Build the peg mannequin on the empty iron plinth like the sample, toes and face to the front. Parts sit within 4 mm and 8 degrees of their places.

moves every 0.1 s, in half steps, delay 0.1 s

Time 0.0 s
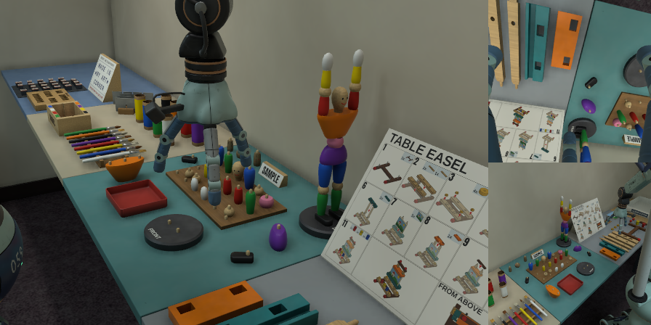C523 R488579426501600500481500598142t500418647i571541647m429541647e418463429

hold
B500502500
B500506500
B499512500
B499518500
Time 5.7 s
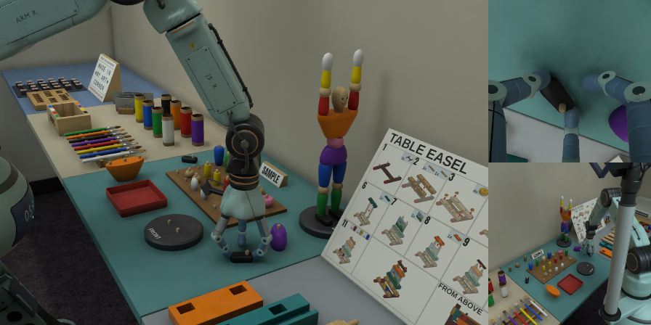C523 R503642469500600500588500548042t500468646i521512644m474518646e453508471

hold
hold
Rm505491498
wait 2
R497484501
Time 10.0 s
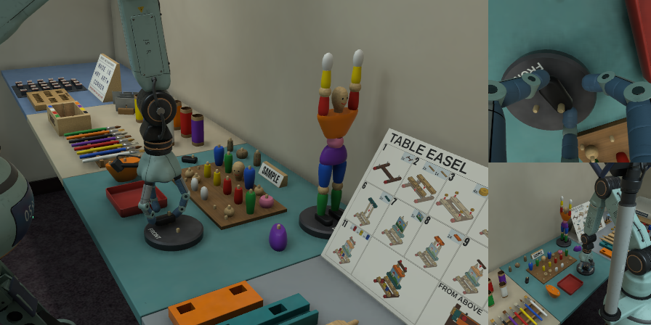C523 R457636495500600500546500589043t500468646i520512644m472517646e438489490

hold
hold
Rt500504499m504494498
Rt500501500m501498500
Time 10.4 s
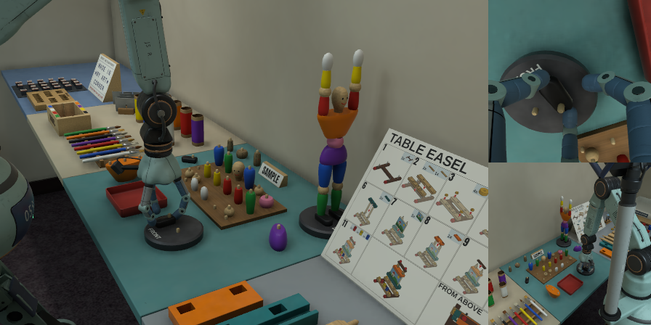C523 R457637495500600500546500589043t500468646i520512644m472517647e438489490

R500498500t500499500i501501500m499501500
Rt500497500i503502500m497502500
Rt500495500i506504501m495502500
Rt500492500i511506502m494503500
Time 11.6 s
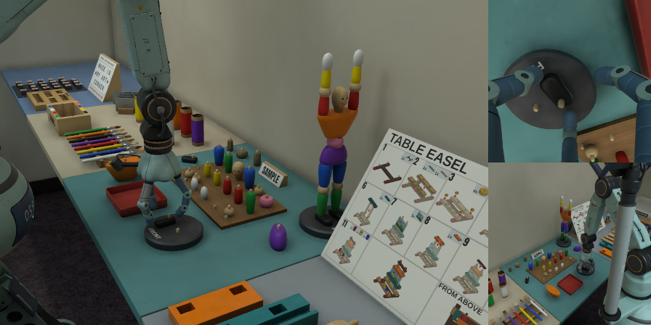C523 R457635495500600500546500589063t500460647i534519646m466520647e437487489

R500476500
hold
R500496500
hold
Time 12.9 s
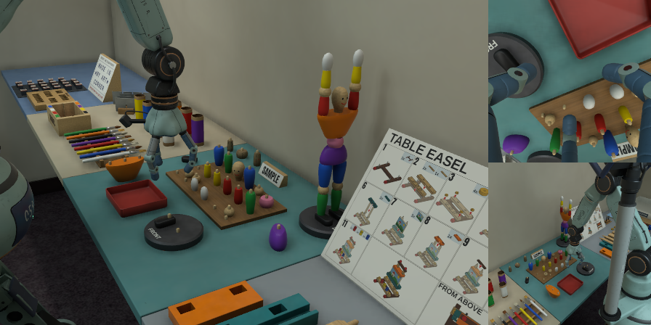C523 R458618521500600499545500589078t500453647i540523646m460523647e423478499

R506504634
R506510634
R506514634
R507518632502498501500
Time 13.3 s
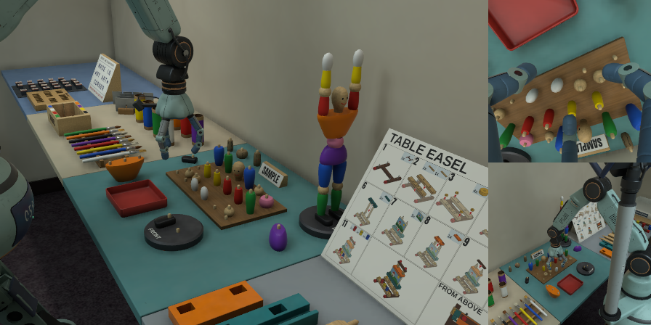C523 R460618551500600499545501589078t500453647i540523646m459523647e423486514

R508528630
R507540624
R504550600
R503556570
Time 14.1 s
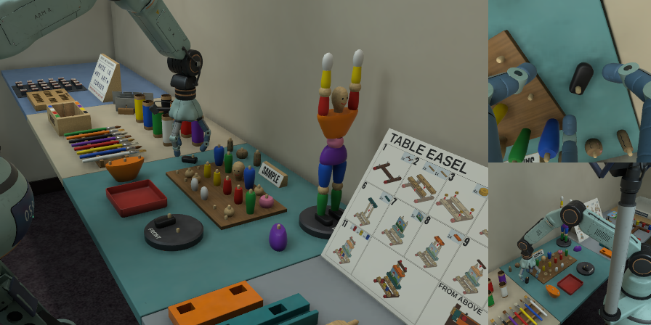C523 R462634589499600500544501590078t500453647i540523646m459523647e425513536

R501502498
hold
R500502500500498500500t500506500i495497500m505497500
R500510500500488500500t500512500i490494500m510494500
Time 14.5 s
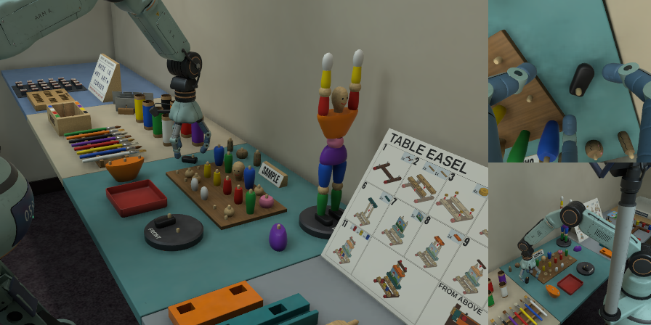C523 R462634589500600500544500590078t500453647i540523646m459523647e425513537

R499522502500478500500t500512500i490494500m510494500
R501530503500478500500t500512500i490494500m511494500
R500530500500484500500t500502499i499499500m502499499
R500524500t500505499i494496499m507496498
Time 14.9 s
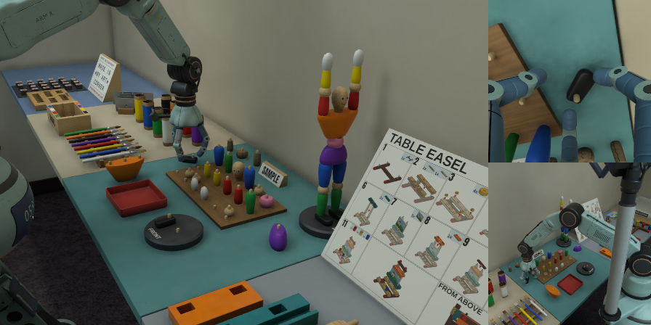C523 R462638589500600500533500594054t500466647i531518646m469518647e425516538

R500516500t500504500i496498500m504498500
R500510500t500504500i500501500m499500500
Rt500499500i498500500m501500500
Rt500501499i494497498m506497498
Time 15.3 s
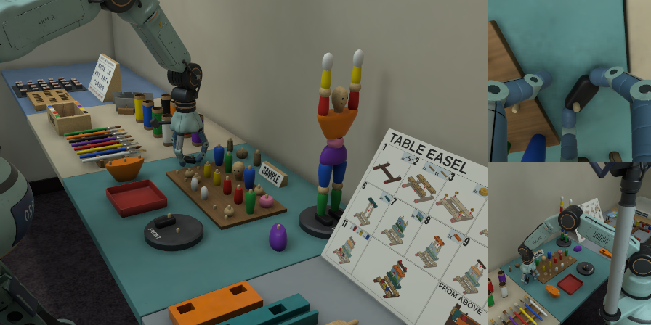C523 R462642589500600500530500596048t500471646i529516647m471516647e426519538

Rt500502499i492496498m508496498
Rt500504499i492496498m508496498
hold
hold
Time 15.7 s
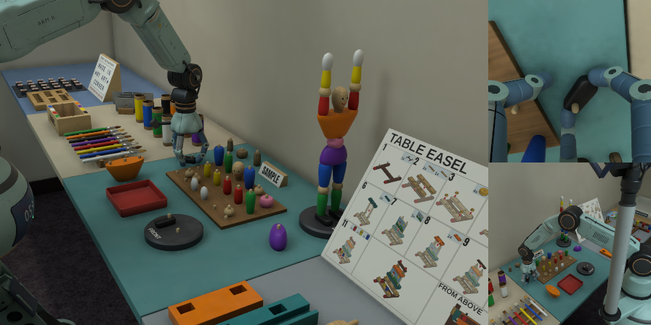C523 R462643589500600500530500596045t500472645i529514646m472514646e426519538

hold
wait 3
R501482496
R500462487500498500500
R502446459500494500500
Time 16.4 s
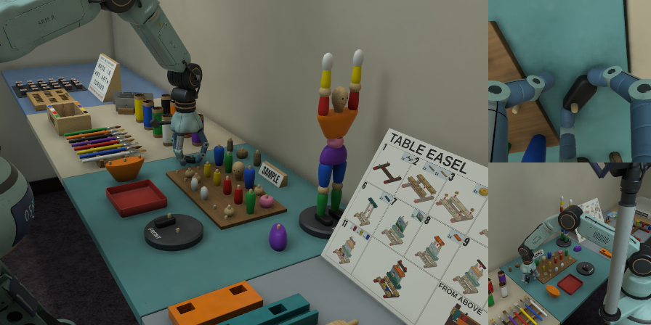C523 R462641589500600500530500596043t500474645i528513646m472513646e426518538

R504440428500488500500
R503448403499482502500
R504462386499476502500
R506472378499472502500
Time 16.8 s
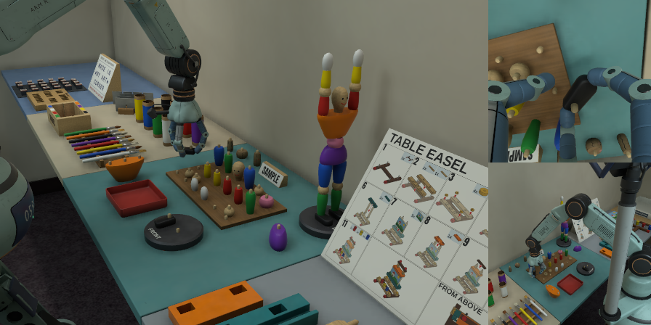C523 R463630575500600500521500598043t500474645i528513646m472513646e426503529

R507476377499470502500
R506478378500468500500
R506478378498464499500
R506480378497464501500
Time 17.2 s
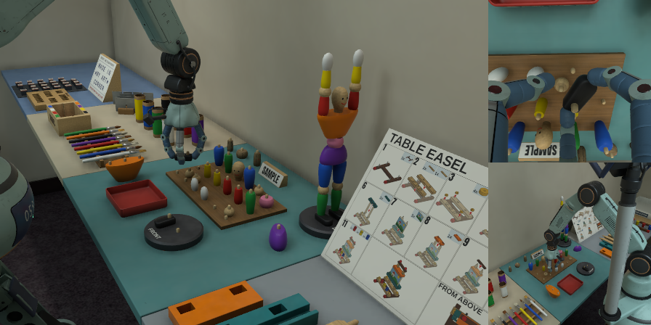C523 R464624548500600501499499600043t500474645i528513646m472513646e427490514

R506482378497464501500
R506484378500464500500
R508486379500466500500
R509490377498468499500
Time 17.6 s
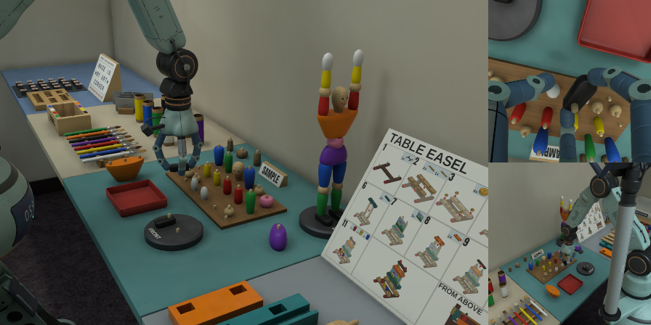C523 R465620522500600501472499596043t500474645i528513646m472513646e427482499

R506496378497470501500
R506508380497472501500
R506522387498476499500
R507538412500484500500
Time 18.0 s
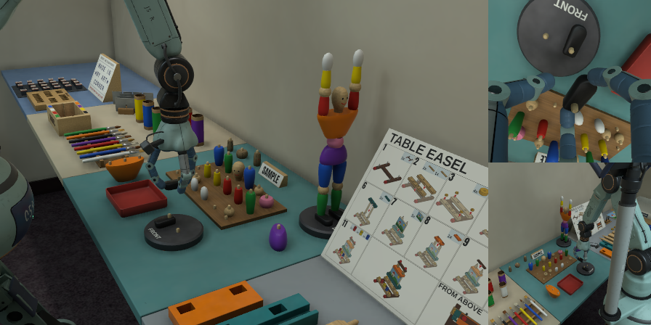C523 R466619495500600500451500587043t500474645i528513646m472513646e429479485

R504548440500490500500
R504542468
R502530488
R498514499498500499500
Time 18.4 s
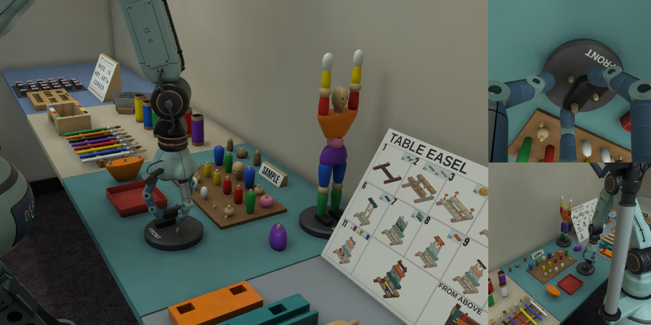C523 R467628480500600501444499583043t500474645i528513646m472513646e436484478

R499504502
hold
hold
hold
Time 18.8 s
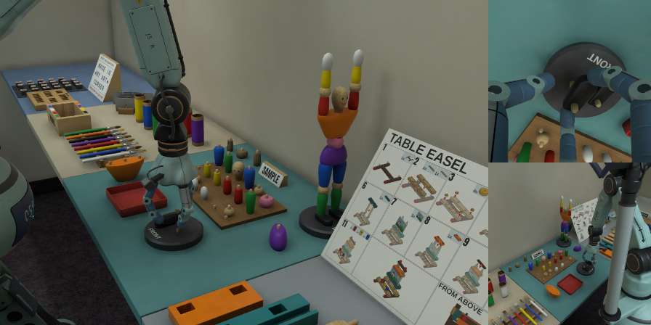C523 R467630480500600500444500583043t500474645i528513646m472513646e437486478

R501504498
R501506496
R503510499
R502510501
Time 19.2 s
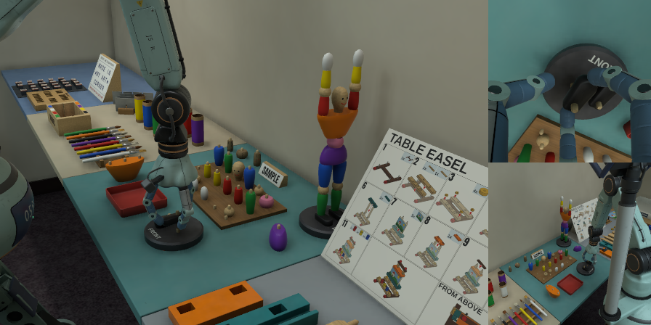C523 R467631480500600500444500583043t500474645i528513646m472513646e438486478

R500510500
R500510500
R500512500
R500512500
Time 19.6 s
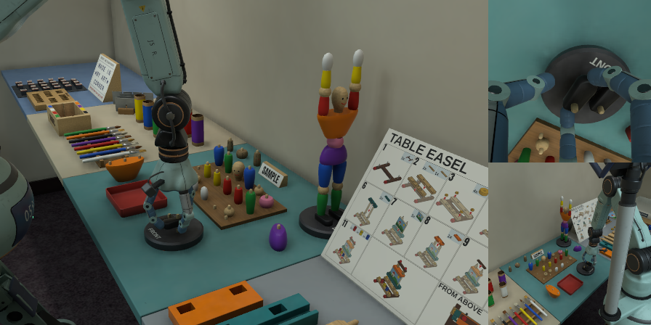C523 R467633480500600500444500583043t500474645i528513646m472513646e439488478

R500510500
R500508500
R500508500
R500508500
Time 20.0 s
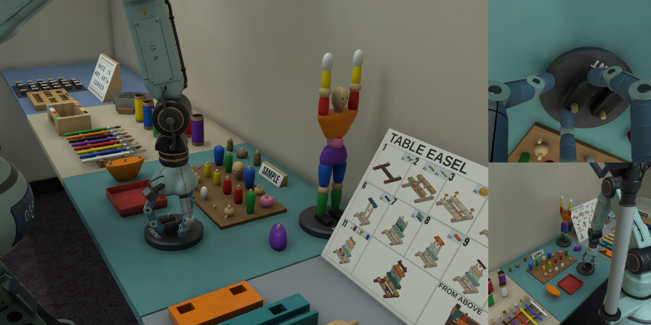C523 R467636480500600500444500583043t500474645i528513646m472513646e441490479

R500508500
R500510500
hold
hold
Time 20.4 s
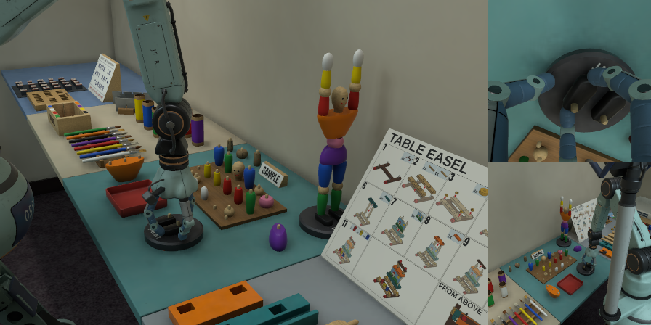C523 R467638480500600500444500583043t500474645i528513646m472513646e442491479

hold
Ri493499498m507499498
Rt500495501i497502500m503502500
Rt500490501i503505500m497505500
Rt500488501i506506500m494507500
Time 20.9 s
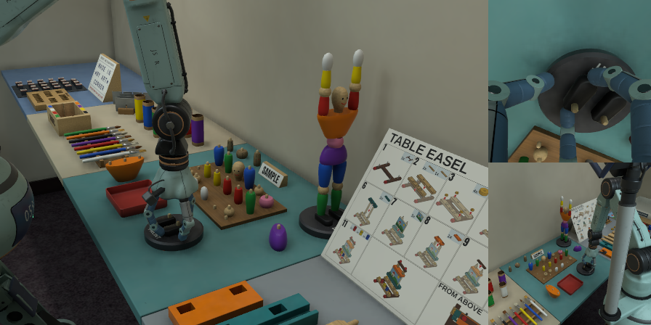C523 R467637480500600500444500583046t500471646i529514646m471514646e442491479

Rt500491501i506505500m494506500
Ri504503500
Rm498501500
hold
R500498500
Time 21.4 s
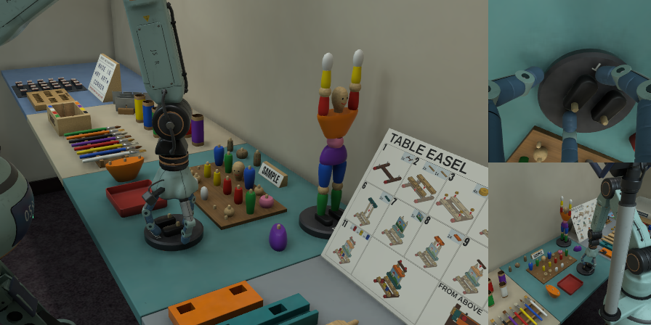C523 R467637480500600500444500583064t500461647i535520646m465520646e442491479

R500494500
R500488500
R500482500
R500476500
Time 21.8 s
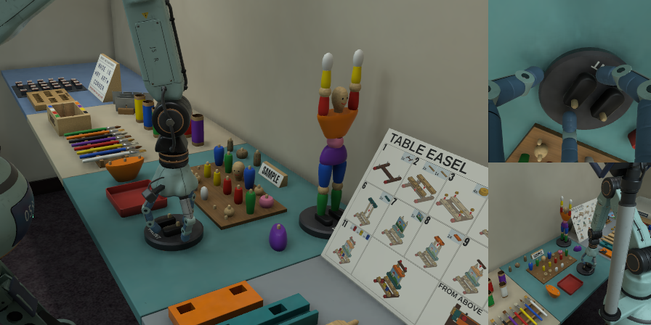C523 R467636480500600500444500583064t500461647i535520646m465520646e441490479

R500474500
R500480500
R500490500
hold
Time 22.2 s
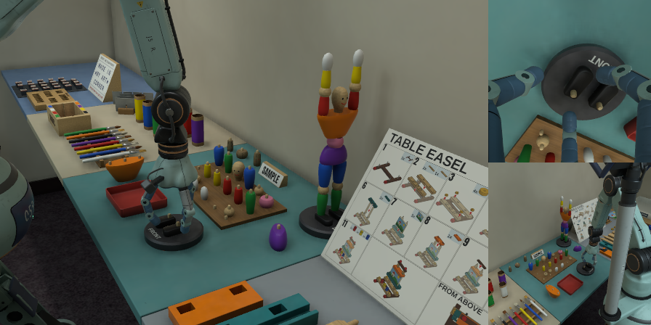C523 R467631480500600500444500583064t500461647i535520646m465520646e438486478

hold
R502480507t500504500i497499500m503499500
R506458521t500505500i496498500m504498500
R512446554500504500500t500505500
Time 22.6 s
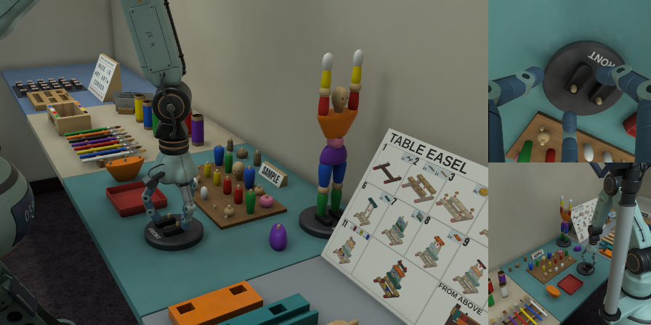C523 R468628481500600500444500583061t500462647i534520646m466520646e437485479

R521444586500510500500t500504500i496498500m504498500
R529450610499514502500t500503499i497498499m503498499
R533462621499516502500t500510497i489493497m511493497
R533474628500518500500t500503499i497498499m503498499
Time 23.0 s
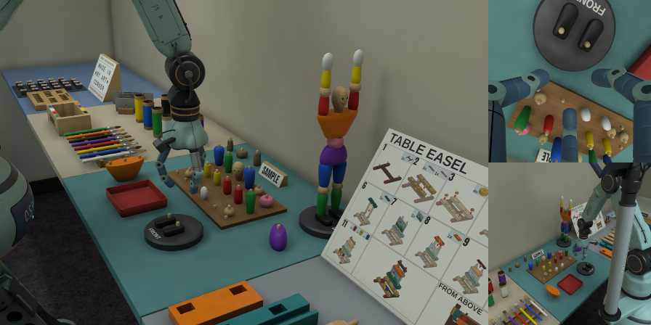C523 R473616501500600500451500587051t500468646i529517646m471517646e430479486

R533480630500520500500t500507498i492495498m508495498
R535484630503522499500t500495502i504502502m496503502
R535488628503522499500
R537492629500520500500t500494502i505503502m495503502
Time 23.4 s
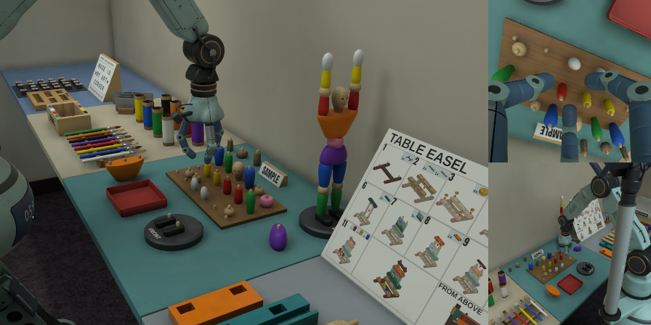C523 R481612529500600500465500594041t500471646i525514645m475514645e430484499

R537498629500518500500
R540508628503518499500
R537518623503516499500
R530534599503510499500
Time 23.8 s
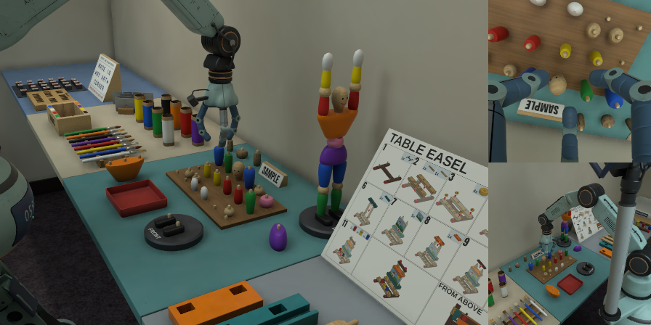C523 R489612557500600499478501598049t500467647i528516646m472516646e433496513

R524548572503506499500
R515546538
R507534513
R501518503
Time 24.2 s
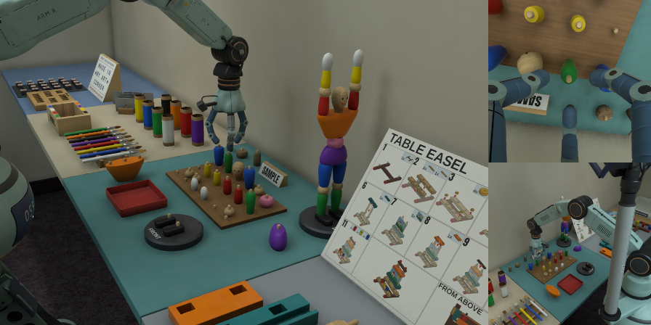C523 R493621570500600500482500598049t500467647i528516646m472516646e437511523

hold
hold
hold
hold
hold
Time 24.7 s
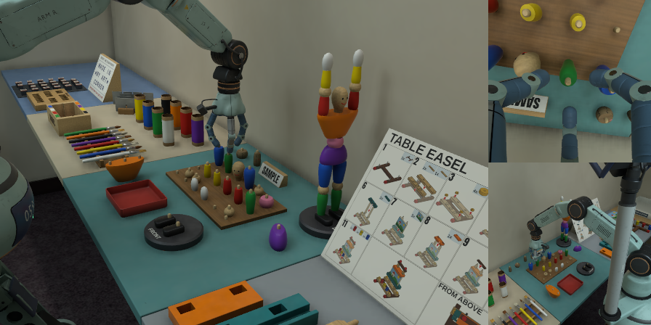C523 R493623570500600500482500598049t500467647i528516646m472516646e437513523

R503500499
hold
R501500498
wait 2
R502514501t500505500i496498500m504498500
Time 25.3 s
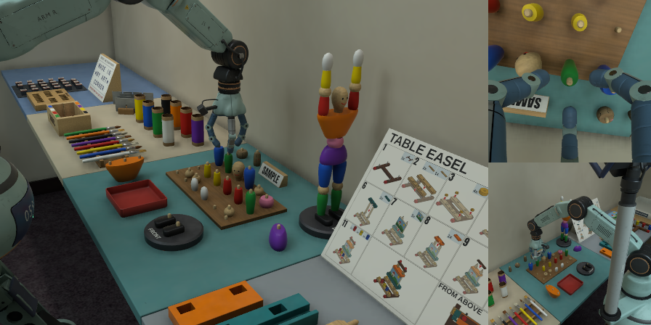C523 R493623570500600500482500598049t500467647i528516646m472516646e437513523

R502528501
R502538501t500505500i496498500m504497500
R501538498t500505500i496498500m504497500
R501532498t500505500i496498500m504497500
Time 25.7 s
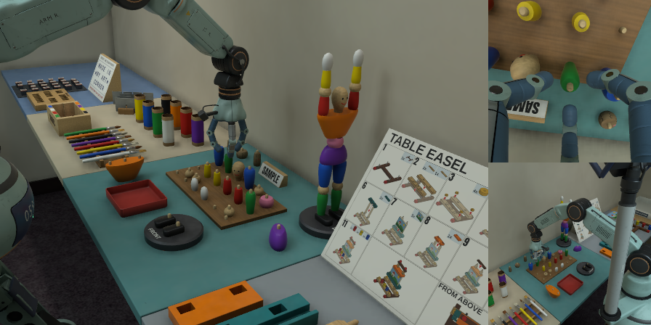C523 R494628570500600500482500598041t500472647i525514646m475514646e438516524

R500522500t500505500i496498500m504498500
Rt500505500i496497500m504498500
R500502500t500505500i496497500m504498500
Rt500505500i496497500m504498500
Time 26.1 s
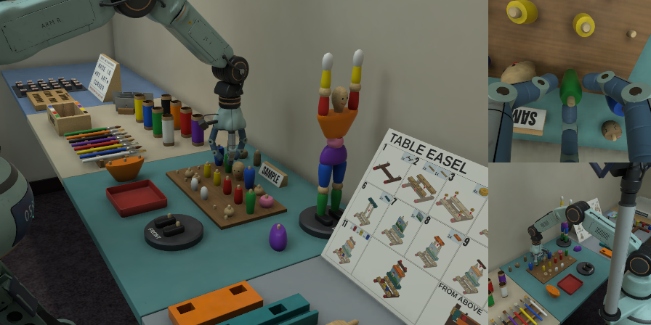C523 R494633570500600500482500598030t500478647i520512646m480512647e439519524

Rt500505500i496498500m504498500
Rt500505500i496498500m504498500
Rt500501500i499500500m501500500
Rt500504498i495497498m505497498
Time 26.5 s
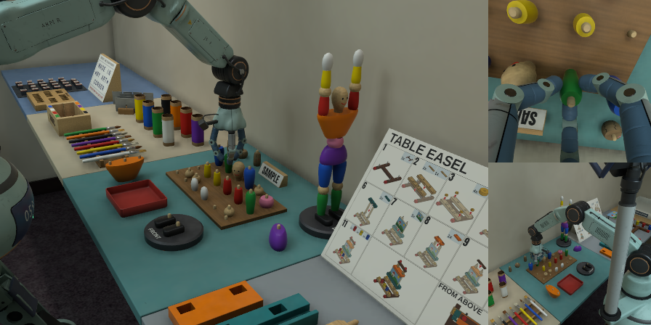C523 R494633570500600500482500598022t500483647i517510647m483510647e439519524

Rt500507496i491494495m509495495
Rt500509496i488493494m512493494
Rt500508496
hold
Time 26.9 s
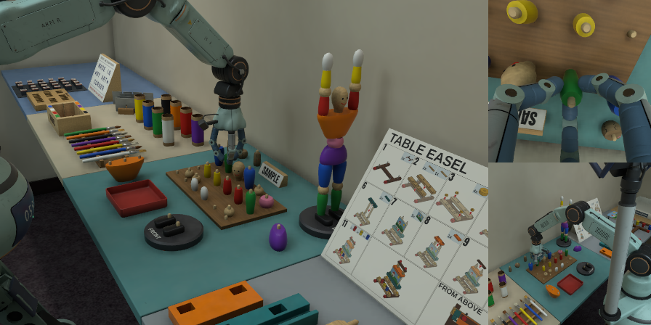C523 R494633570500600500482500598020t500484646i516509646m484509646e439519524

hold
R500486500
R499470497
R494452486
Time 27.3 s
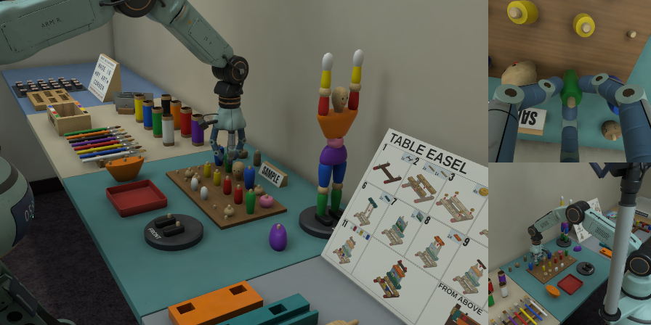C523 R494632570500600500482500598019t500484646i516509646m484509646e439519524

R489440467
R480436435
R468446406
R462458388
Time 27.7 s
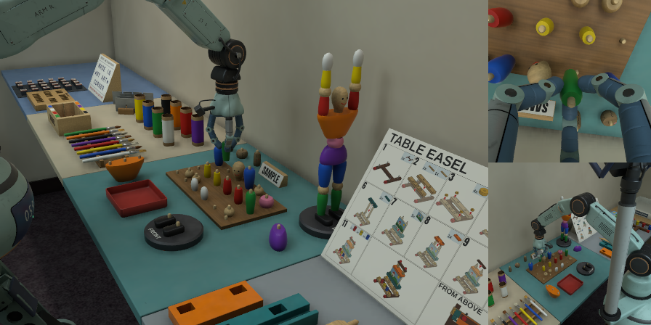C523 R491620562500600500482500598019t500484646i516509646m484509646e436505519

R461468383
R462476381
R460482381
R460486379
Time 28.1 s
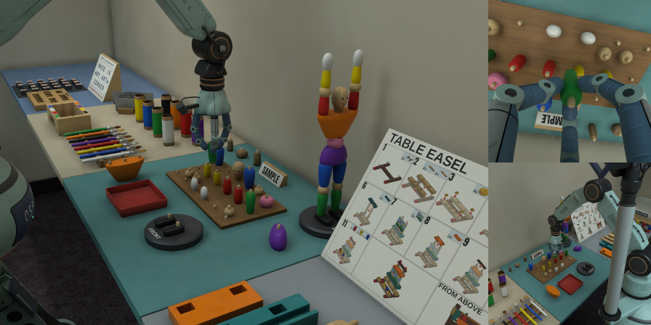C523 R483612538501600501482499598019t500484646i516509646m484509646e431488505

R462486379
R466490380
R469496379
R470508380
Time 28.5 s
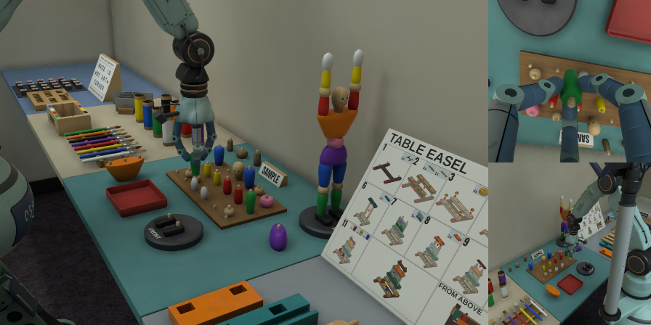C523 R474609512501600501482499598019t500484646i516509646m484509646e426477491

R476522388
R483540413
R490550438
R496544467
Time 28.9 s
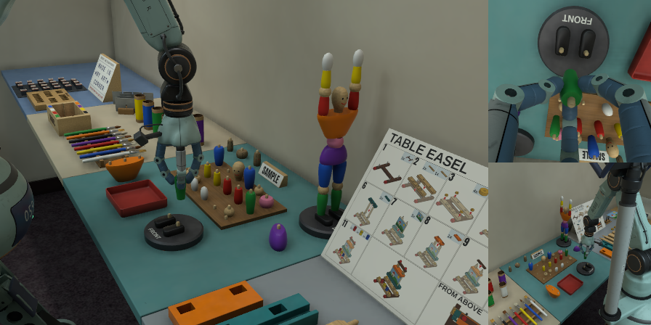C523 R469614488501600501482500598019t500484646i516509646m484509646e426476481

R499530489
R499516497
hold
hold
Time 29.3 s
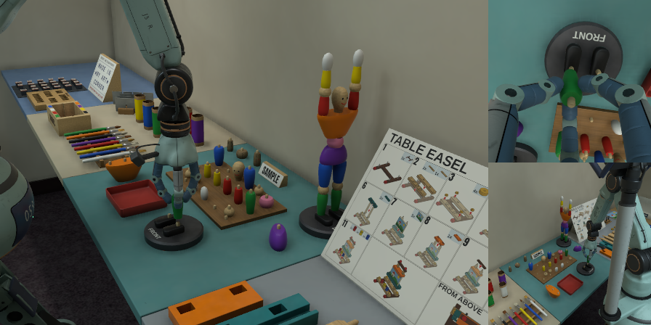C523 R468621483500600500482500598019t500484646i516509646m484509646e431480480

hold
R501500503
R501504503
R499508502
R499510502
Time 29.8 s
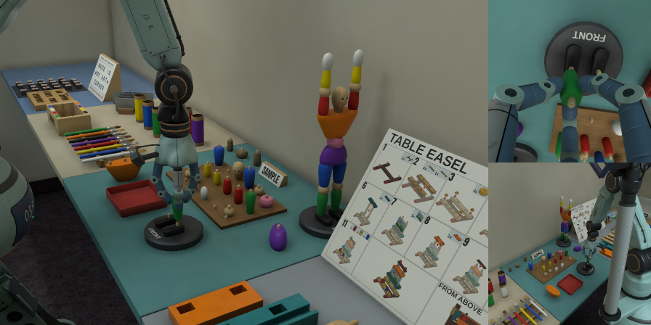C523 R468622484500600500482500598019t500484646i516509646m484509646e431480480

R500510500
R500510500
R500508500
R500508500
